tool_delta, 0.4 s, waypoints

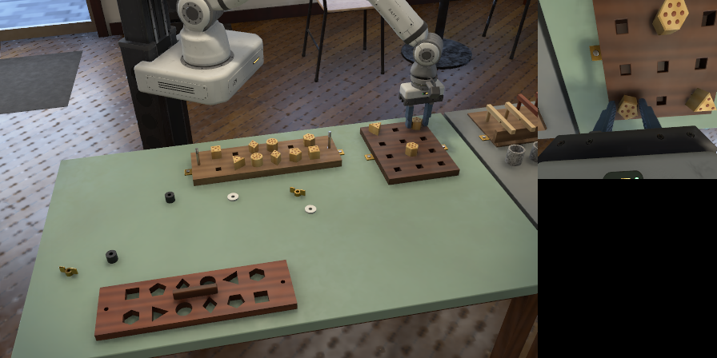R 393 825 1291, 0 100 0, -99 0 -17, 40. Base. Camera 1642, -3 62 79, 100 4 0

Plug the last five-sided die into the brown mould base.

R500500500499500500481 B501500500
